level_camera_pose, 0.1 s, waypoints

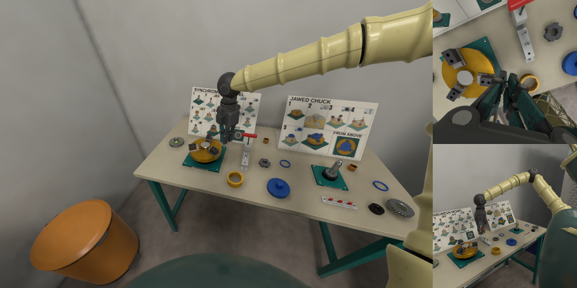R 46 396 517, 0 100 0, 59 0 -80, 6. Base. Camera 567, 0 64 77, 100 0 0
R511599379500600500559500420006 B500500500

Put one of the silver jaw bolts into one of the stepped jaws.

R505597380500600500594500466000
